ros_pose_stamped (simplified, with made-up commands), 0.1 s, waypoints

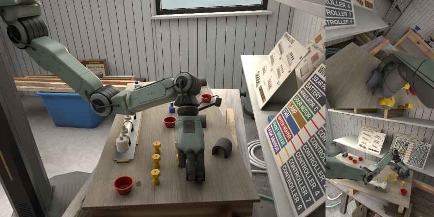R 569 -521 751, 0 0 -100, -32 -95 0, 52, tips 20 19 149, 31 89 150, 8 90 150, -14 49 79. Base. Camera 356 -1098 1264, 19 88 -44, 97 -24 -7
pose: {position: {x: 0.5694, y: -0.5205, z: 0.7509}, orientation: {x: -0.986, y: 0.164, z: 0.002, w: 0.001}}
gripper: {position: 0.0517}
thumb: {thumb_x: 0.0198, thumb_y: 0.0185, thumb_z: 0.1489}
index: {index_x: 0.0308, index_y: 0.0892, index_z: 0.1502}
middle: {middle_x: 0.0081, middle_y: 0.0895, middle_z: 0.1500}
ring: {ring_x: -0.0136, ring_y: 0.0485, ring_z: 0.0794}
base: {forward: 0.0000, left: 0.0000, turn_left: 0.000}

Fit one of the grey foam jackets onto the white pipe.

pose: {position: {x: 0.5694, y: -0.5206, z: 0.7514}, orientation: {x: -0.986, y: 0.164, z: 0.002, w: 0.000}}
gripper: {position: 0.0360}
thumb: {thumb_x: 0.0193, thumb_y: 0.0204, thumb_z: 0.1489}
index: {index_x: 0.0308, index_y: 0.0877, index_z: 0.1497}
middle: {middle_x: 0.0081, middle_y: 0.0885, middle_z: 0.1496}
ring: {ring_x: -0.0129, ring_y: 0.0481, ring_z: 0.0795}
base: {forward: 0.0007, left: 0.0000, turn_left: 0.000}
